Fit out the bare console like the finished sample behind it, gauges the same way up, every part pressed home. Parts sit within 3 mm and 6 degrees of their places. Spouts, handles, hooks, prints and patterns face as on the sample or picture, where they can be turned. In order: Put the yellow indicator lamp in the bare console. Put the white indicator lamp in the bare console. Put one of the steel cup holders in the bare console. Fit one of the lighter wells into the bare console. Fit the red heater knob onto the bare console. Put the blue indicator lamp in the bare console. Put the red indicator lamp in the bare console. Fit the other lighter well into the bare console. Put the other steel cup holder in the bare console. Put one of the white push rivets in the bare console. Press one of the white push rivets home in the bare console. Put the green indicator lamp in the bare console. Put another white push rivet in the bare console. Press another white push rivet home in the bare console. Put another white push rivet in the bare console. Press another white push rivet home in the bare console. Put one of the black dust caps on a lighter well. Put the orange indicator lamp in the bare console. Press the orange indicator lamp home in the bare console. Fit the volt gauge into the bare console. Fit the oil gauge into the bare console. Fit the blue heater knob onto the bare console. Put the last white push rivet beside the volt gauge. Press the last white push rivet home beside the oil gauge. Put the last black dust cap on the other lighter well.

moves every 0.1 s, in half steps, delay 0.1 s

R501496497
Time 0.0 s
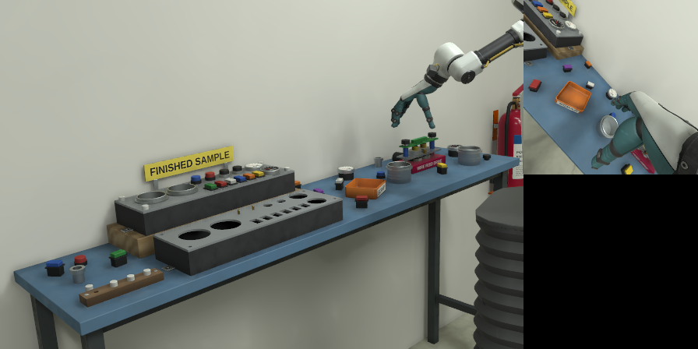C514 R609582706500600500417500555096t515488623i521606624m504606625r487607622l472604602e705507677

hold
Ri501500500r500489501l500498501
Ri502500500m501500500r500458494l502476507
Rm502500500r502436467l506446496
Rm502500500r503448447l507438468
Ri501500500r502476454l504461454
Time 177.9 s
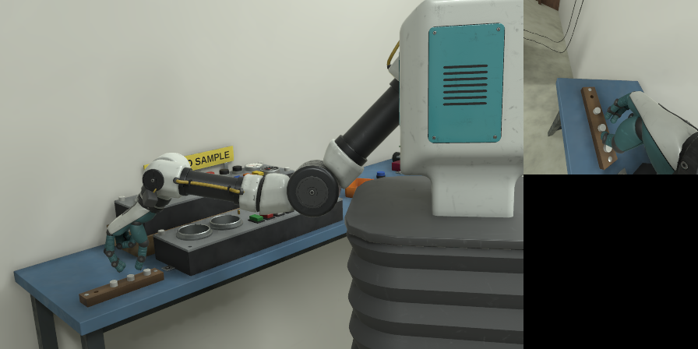C514 R422622550500600500400500508023t515528624i523566625m506566625r490540567l478539560e521576521

R502516499
R501510497
hold
hold
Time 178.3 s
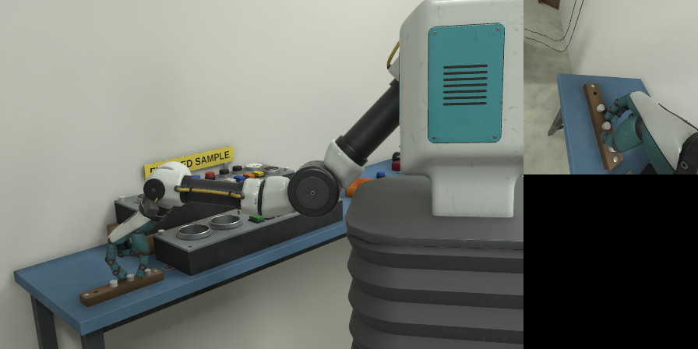C514 R422626550500600500400500508023t515528624i523566625m506566625r490540567l478539560e521576522

Rt500505500i500496500m500495500
R502498499
Ri500496500m500495500
Rt500504500i500496500m500495500
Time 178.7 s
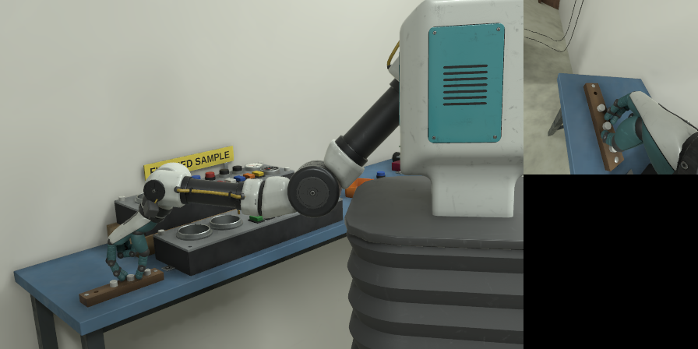C514 R422626550500600500400500508015t515532624i523563625m506562625r490540567l478539560e521576522

Rt500504500i500496500m500495500
Rt500504500i500496500m500495500
Rt499500500i500495500
Rt500502499i500499500m500499499
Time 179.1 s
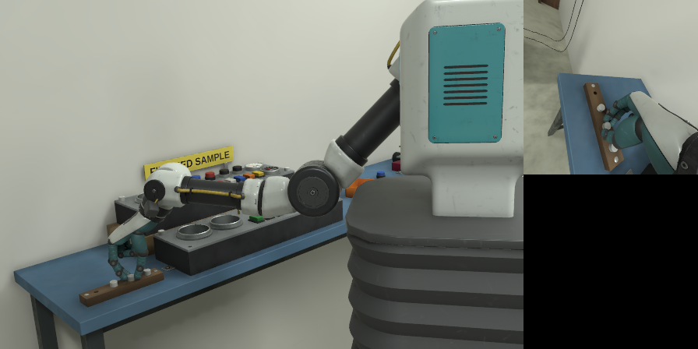C514 R422626550500600500400500508010t515534625i524559626m506558626r490540567l478539560e521576522

Rt500509497i499497499m500496498r500500498l501500499
Rt501516495i499495498m500494497r500500497l501500497
Rt502519493i499493497m500492496
Rt502517494r500500497l501500497
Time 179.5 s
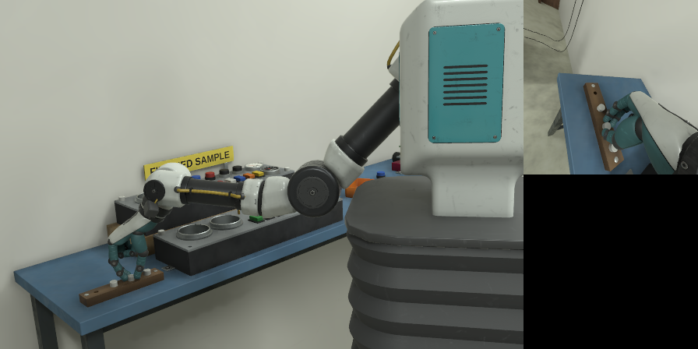C514 R422626550500600500400500508007t515535624i524558626m506557625r490540565l479539558e521576522

Ri498492497m499491496r500500497l501501497
hold
Rr500500497l500500498
R501496497r500500497l500500498
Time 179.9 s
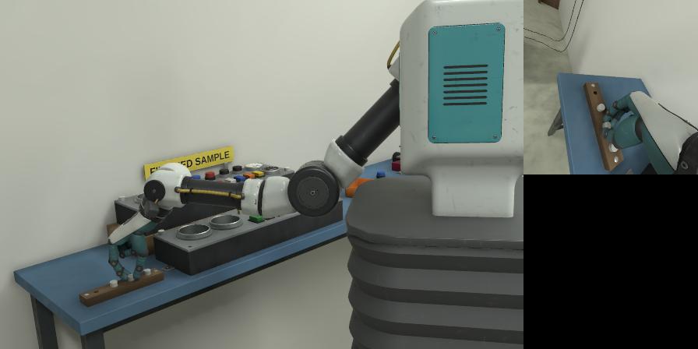C514 R422626550500600500400500508007t515536624i523558625m506557625r490540561l479540555e521576522

R501484497
R503468498r500501497l500501498
R508450502
R519440507
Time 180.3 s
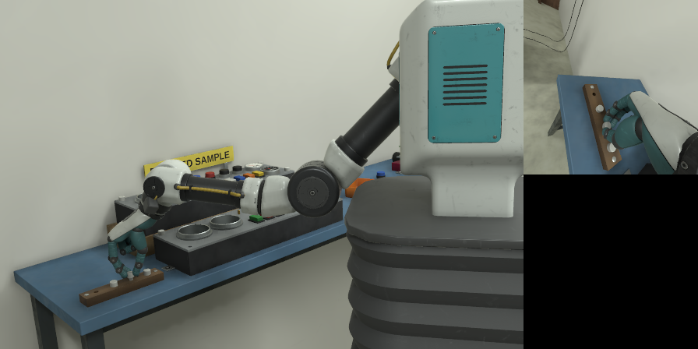C514 R422622550500600500400500508007t515536624i523558625m506557625r490540558l479540553e521577521

R542438518i499491497r500501499l500501499
R566444531
R577454538
R581462541r499501499l500501499
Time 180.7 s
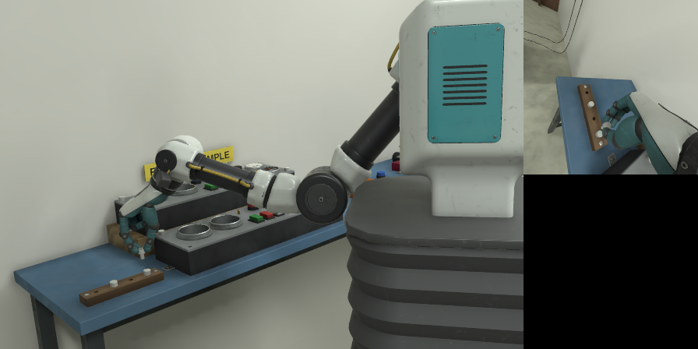C514 R433610555500600501400500508006t515536624i524558625m506556625r490541557l478541552e529582525

R583472539
R576482537
R558502527
R537518517
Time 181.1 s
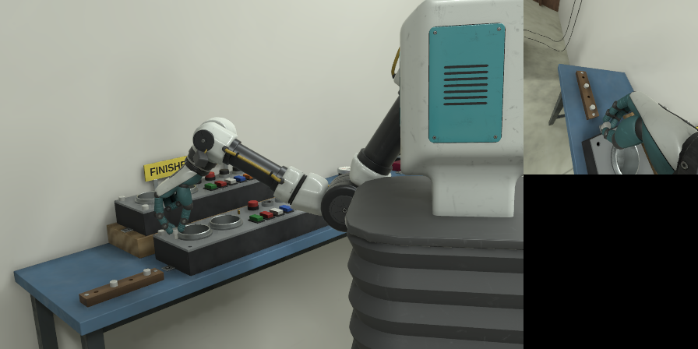C514 R450605564500600501400500508006t515536624i524558625m506556625r490542556l478542551e541588533

R519522507
R504518500
R499510498
hold
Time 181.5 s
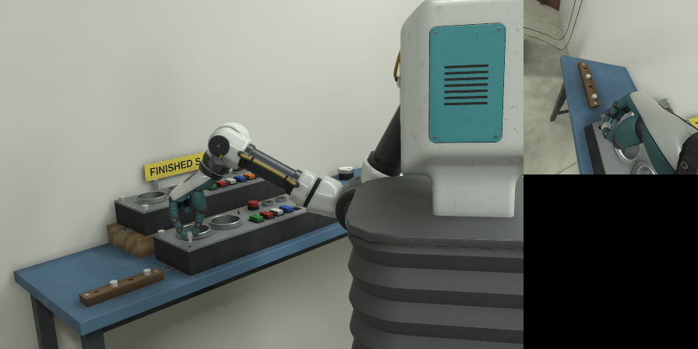C514 R453610566500600500400500508006t515536624i524558625m506556625r490542556l478542551e544590535

hold
hold
R503500498499500503500
R503504498500500504500
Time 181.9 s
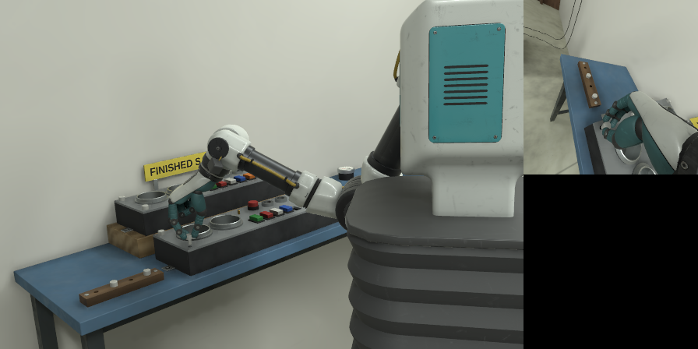C514 R453611566499600500400500508006t515536624i524558625m506556625r490542556l478542551e545590535

R501508497500500504500
R501512497
R501514497
R501510497
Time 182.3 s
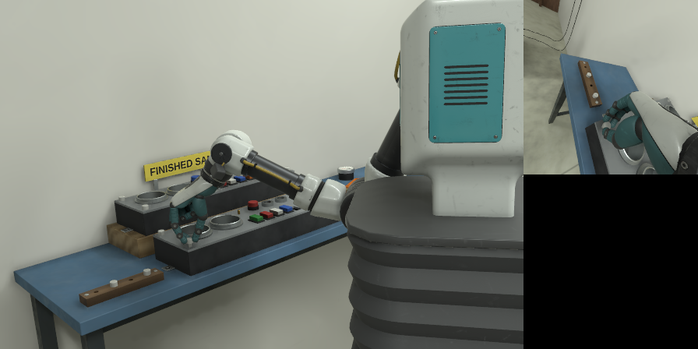C514 R453614566498600500400498508006t515536624i524558625m506556625r490542556l478542551e546591534

R501504497
hold
hold
Rt501512496i498493497m500494497r500501500
Rt500504499i499498499m500498499
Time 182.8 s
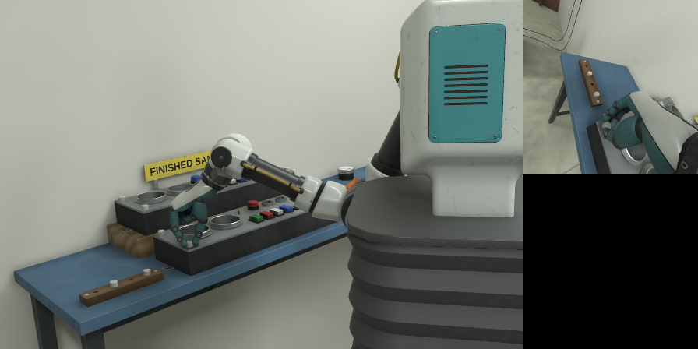C514 R453615566498600500400498508006t516536624i524558625m506556625r490542556l478542551e547591534

Rt500499500i500501500m500501500r500499500
Rt500497500i500503500m500503500r500499500
Rt500495500i500505500m500505500
Rt500493500i500507500m500509500r500500503l500498504
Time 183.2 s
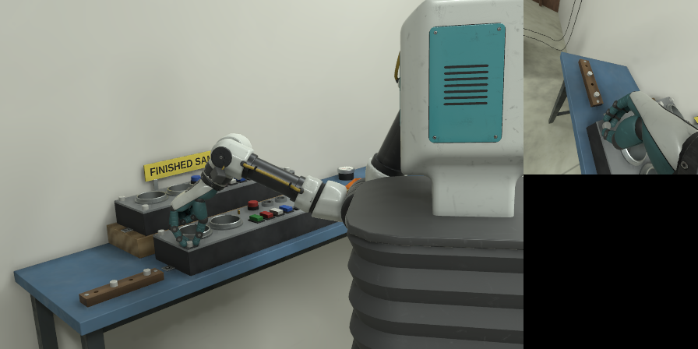C514 R453615566498600500400498508011t515533624i524560625m506559625r490542556l478542551e547591534

Rt500496500i500505500m500507500r500499503l500499503
Ri500502500m500504500r500499507l501498506
Rl501500503
R501484497501500497500l500500503
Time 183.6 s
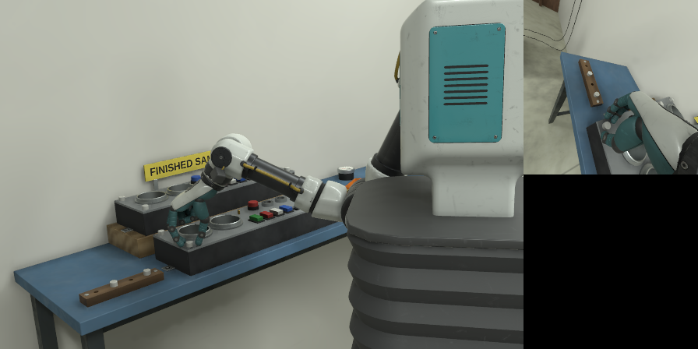C514 R453615566498600500400498508022t515529624i524566625m506566625r490540561l478540555e547591534

R497472499500500496500r500500502l500500502
R484474501r500500502
R473486503r500500502
R475500502r500500502l501500501
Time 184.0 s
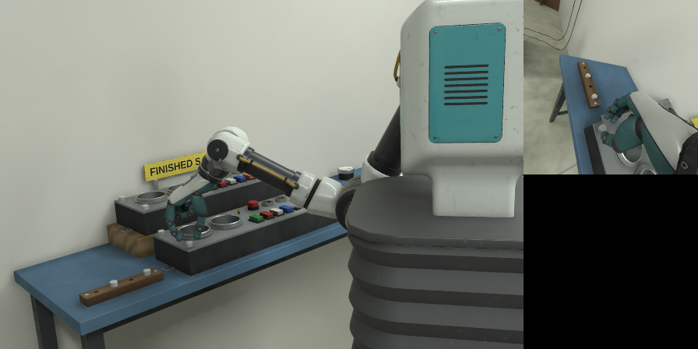C514 R450611566500600500400500508022t515529624i524565625m506566625r490540565l478540558e541588535

R488510500
R499516498
R503520498l500499501
R503528498
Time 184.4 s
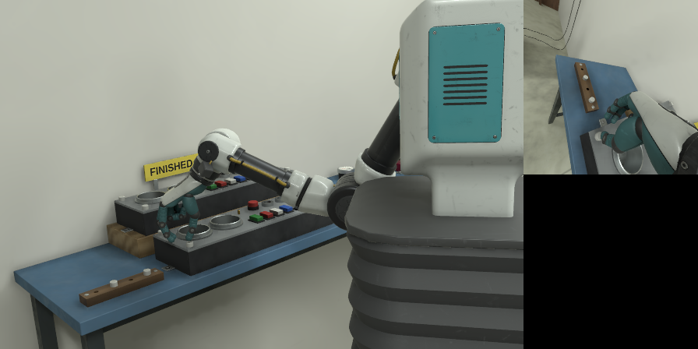C514 R448612567499600500400499508023t516528624i524565625m506566625r490540566l479540559e540588535

R503532498
R502532499t499500501
R501532497
hold
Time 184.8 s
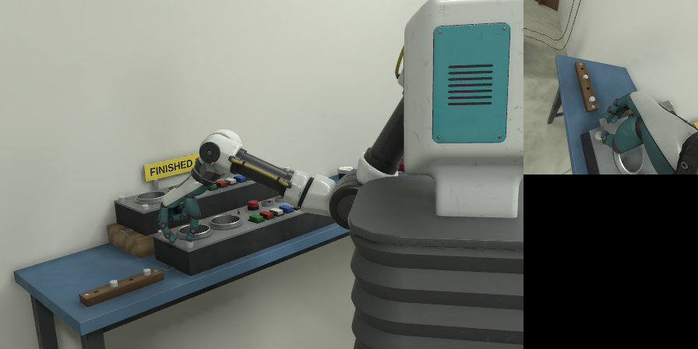C514 R448612567499600500400499508022t516529624i524565625m506566625r490540566l478539560e540587535

Rt498499501
R503530498t498499501
R502518496
R500500496
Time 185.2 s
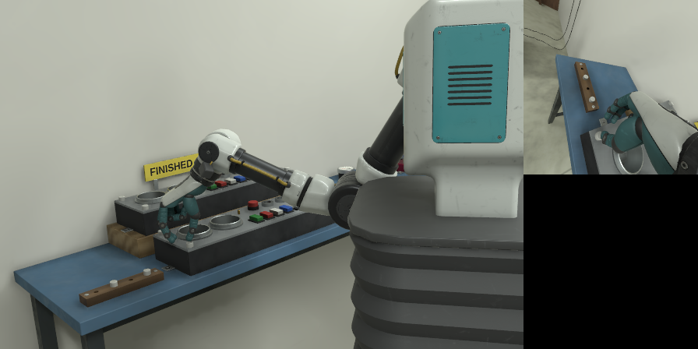C514 R448612567500600500400500508021t515529624i524565625m506566625r490540566l478539560e540587535

R497474495
R488452489t499498501
R464458471t501500500
R442482451
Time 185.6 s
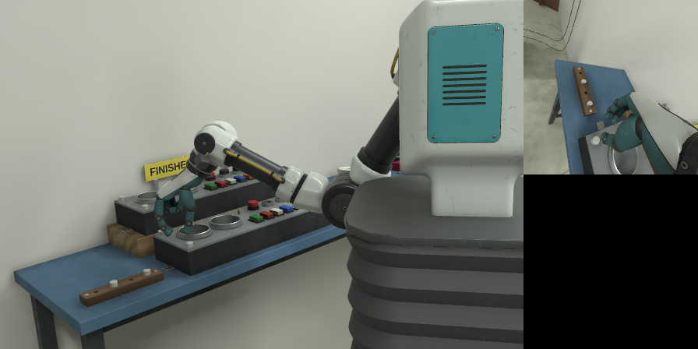C514 R444606565500600499400500508023t514527625i524565625m506566625r490540566l478539560e535585533

R423502440
R417516437
R417526437
R423532443
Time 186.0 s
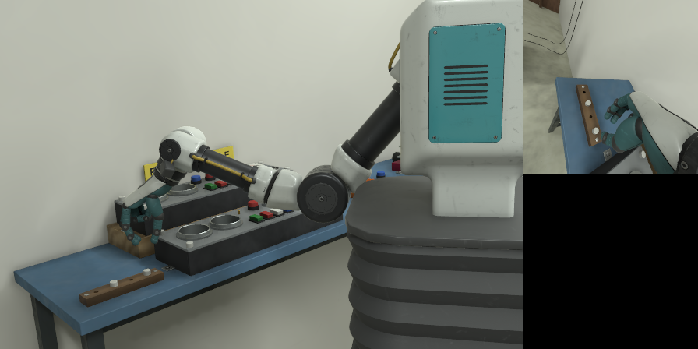C514 R426610551500600500400500507023t515528625i524565625m506566625r490540566l478539560e522577522

R436534453
R453536464
R474530479
R490522488
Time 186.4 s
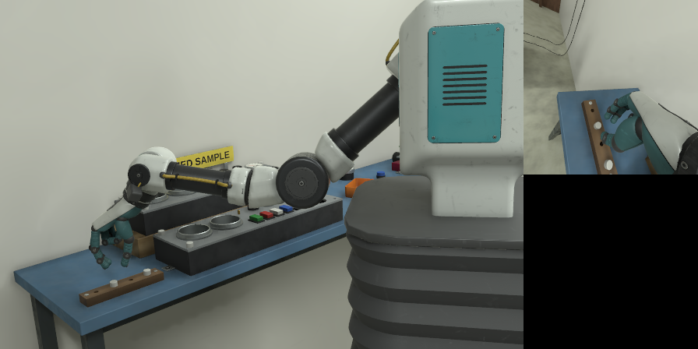C514 R415618543500600500400500507023t515528625i524565625m506566625r490540566l478539560e515570519

R498508497
R502500499
hold
hold
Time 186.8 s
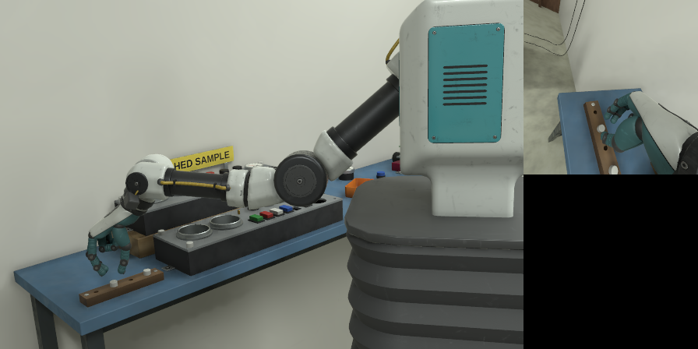C514 R415619543500600500400500508023t515528625i524565625m506566625r490540566l478539560e515570519

R502504499
R502512499
R503520498
R502522496
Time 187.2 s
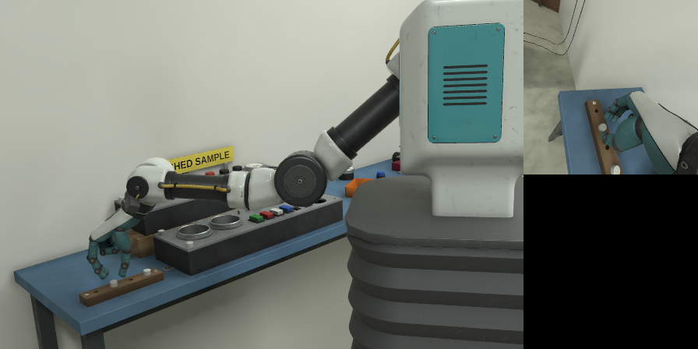C514 R415623543500600500400500508023t515528625i524565625m506566625r490540566l478539560e515570519

R502518496
R501510497
hold
hold
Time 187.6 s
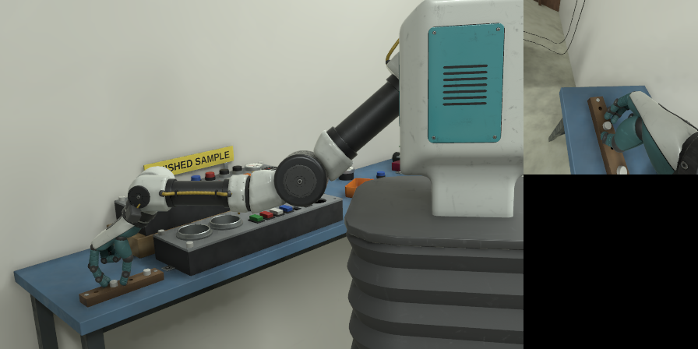C514 R415626543500600500400500508023t515528625i524565625m506566625r490540566l478539560e515570519

Rt500506499i500496500m501495500
R502498499t500506500
Ri500495500m500495500
Rt500505500i500495500m500495500
R501500497t500506500i500495500m500495500
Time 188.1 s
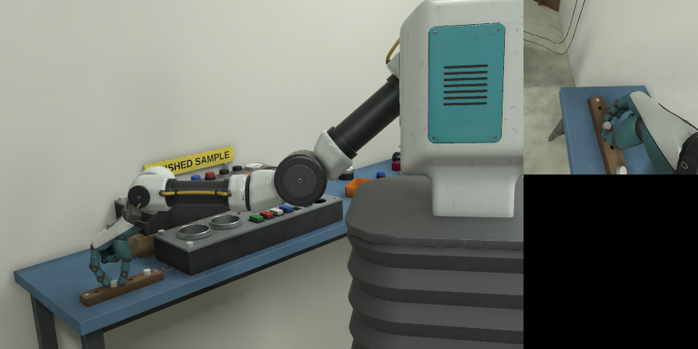C514 R415626543500600500400500508014t515532625i524561625m506561625r490540566l478539560e514570519

Rt500506499i500495500m500495500
Rt500502499m500499500
Rt500508497i499497499m499497498r500500499l501500499
Rt501515495i498495498m499494497r500500497l501500497
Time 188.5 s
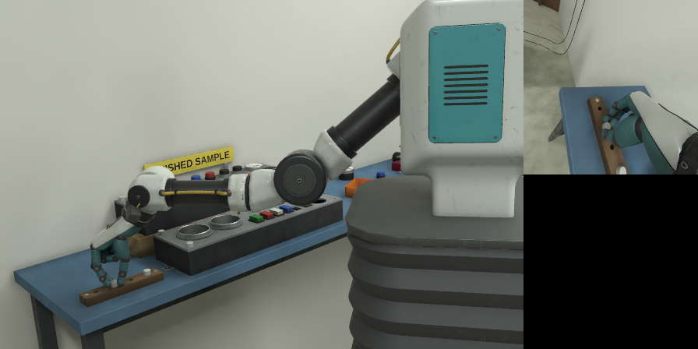C514 R415626543500600500400500508009t515533625i525557626m507558626r490540566l478539560e514570519

Rt502520493i498493497m499492496
Rr500500497
Ri498492497r500500497l501501497
Rt502517494
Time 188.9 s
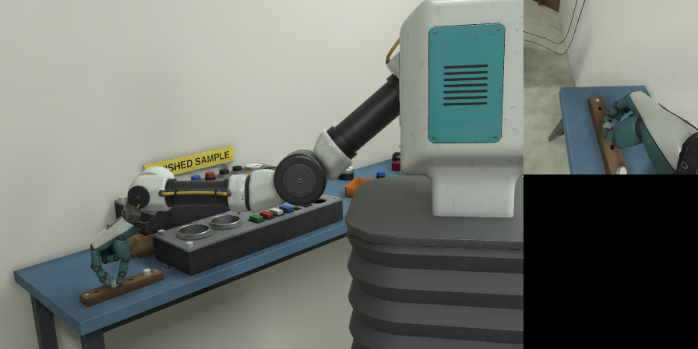C514 R415626543500600500400500508006t515536624i524558625m506557625r490540563l479539557e514570519

Rr500500497
Rr500500497l500500498
R503496498
R503482498r500501497l500500498
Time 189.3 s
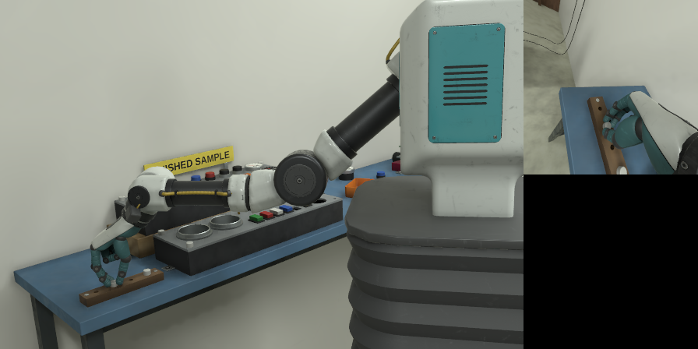C514 R415626543500600500400500508006t515536624i523558625m505557625r490540559l479540553e515570519

R502464499
R509442506502504499500
R520428516502508499500i498491496r500501499l500501499
R534432535500516500500
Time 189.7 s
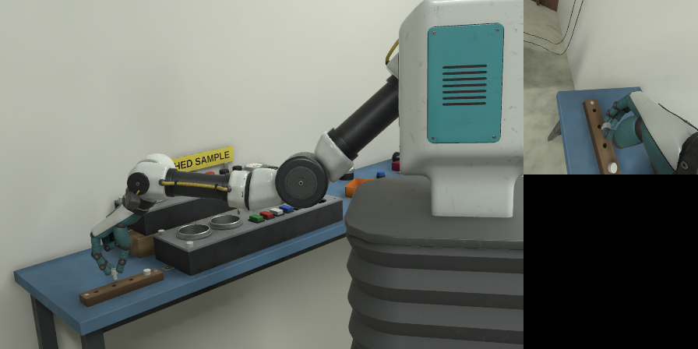C514 R417615545500600500401500511006t515536624i523558625m505557625r490541557l479540552e516572519

R551446553500524500500
R562460567500530500500i499491497r499501499l500501499
R572472578499534498500
R575482580499536498500
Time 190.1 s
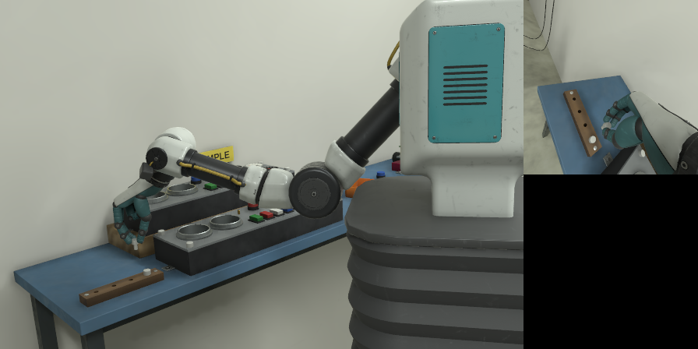C514 R430606560500600500405500532006t515536624i524558625m505557625r490542556l478542551e524579523

R574488581500536500500
R574490581502536499500
R574490578502536499500
R574490578500536500500t501516495r500501500
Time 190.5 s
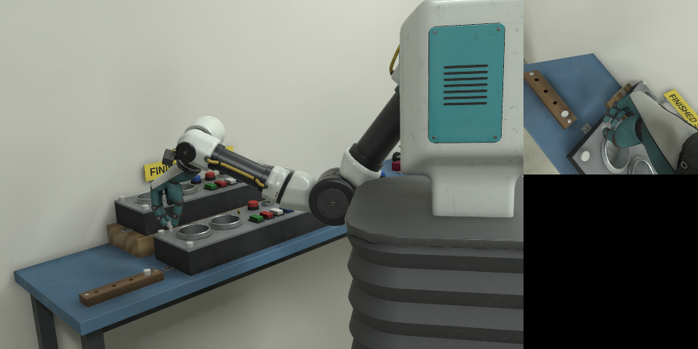C514 R446605578500600500418500557006t515536624i524558625m505557625r490542556l478542551e534584533

R573490579499534498500
R574490581501536497500
R575490580502536499500
R574492578500536500500
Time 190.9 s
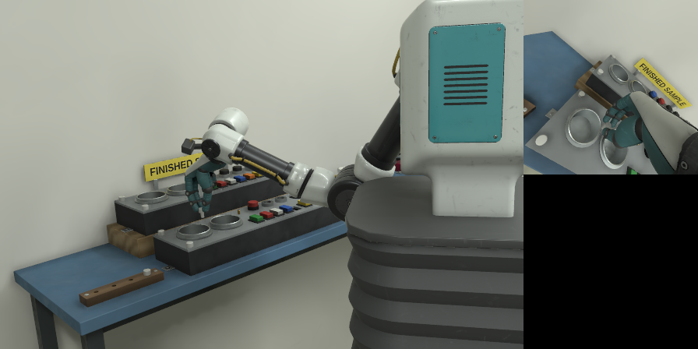C514 R462603597500600500436500577006t514536624i524557625m505557625r490543556l478542551e545586546

R574490578500536500500
R575488580502536499500
R573490579502534499500
R573490579500534500500
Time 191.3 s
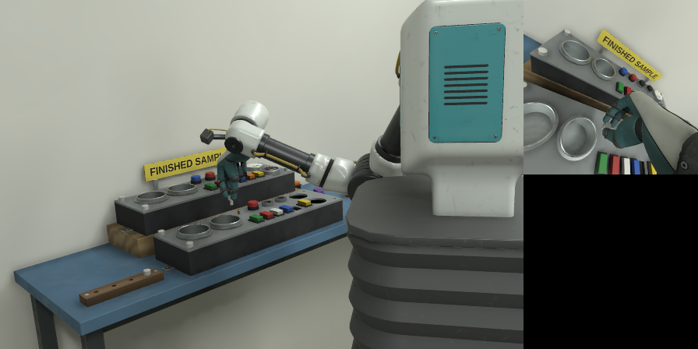C514 R478602615500600500459500591006t514536624i524557625m505557625r490543556l478542551e557583560

R574490578500536500500
R574490578500536500500
R572490578500536500500
R572488578502536499500
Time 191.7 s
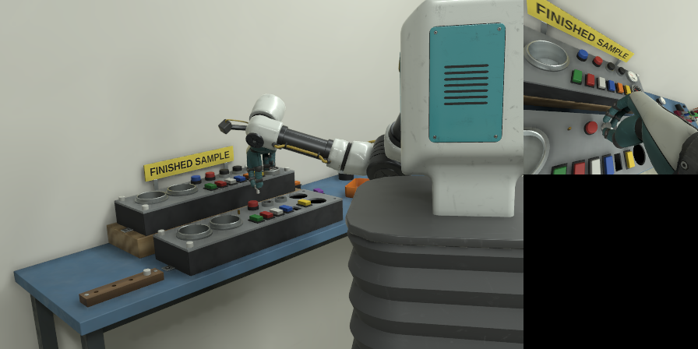C514 R494600633499600500486500599006t514536624i524557625m505557625r490543556l478542551e568575574

R574490578501536497500
R575492580500536500500
R573496579500534500500
R571504576502534499500
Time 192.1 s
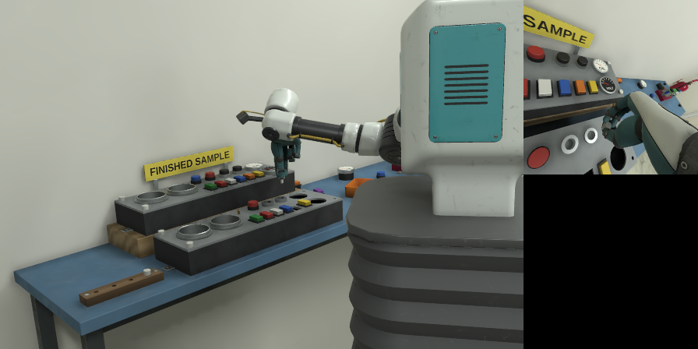C514 R510600651500600499513501599006t514536624i524557625m505557625r490543556l478542551e575565583

R564514570502532499500
R551530553502524499500
R534540535502516499500
R517536515500508500500
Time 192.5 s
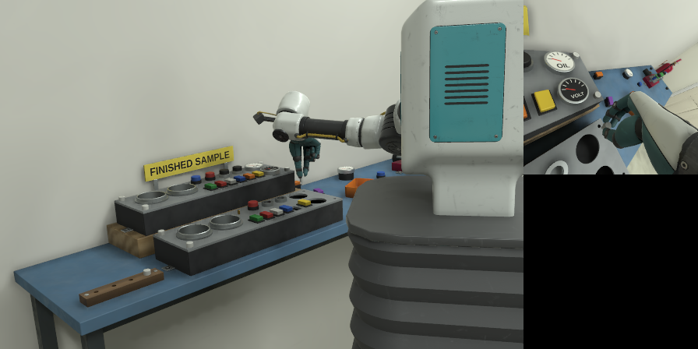C514 R522606664500600500532500595006t514536624i524557625m505557625r490543556l478542551e574564585

R504524502i498490496m500492496
R501510497
R501500497502500499500
hold
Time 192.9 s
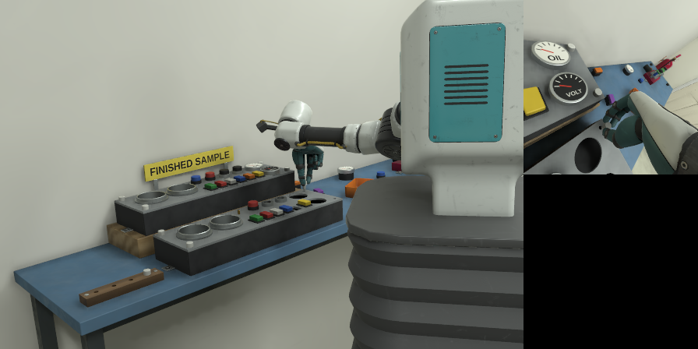C514 R522610665500600500533500594006t514536624i524557625m506557625r490543556l478542551e573565584

hold
R498500497
R496504498
R496508498
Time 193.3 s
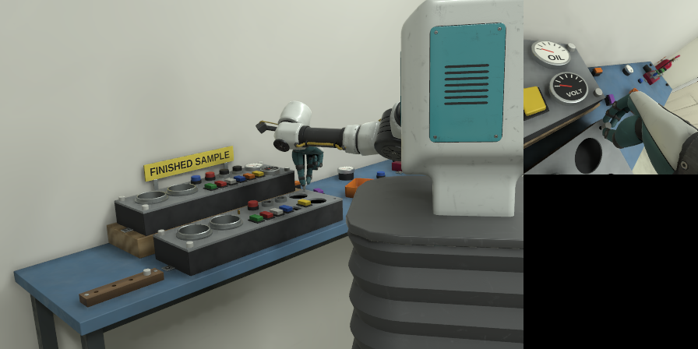C514 R522611665500600500533500594006t514536624i524557625m506557625r490543556l478542551e572565583

R499510498
R501512497
R501510497
R501504497
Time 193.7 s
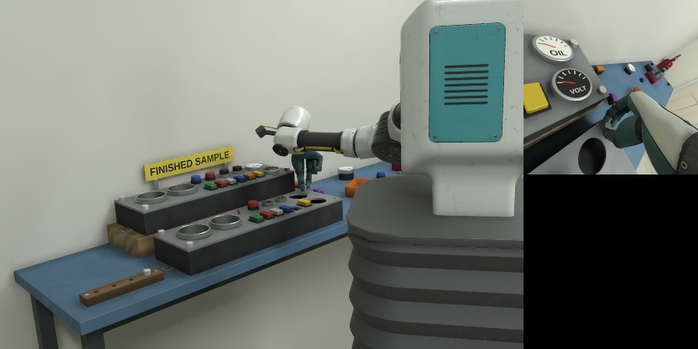C514 R522614665500600500533500594006t514536624i524557625m506557625r490543556l478542551e570567582

hold
hold
Rt501509497i499495498m500496498
Rt499500500i500499500m500499500
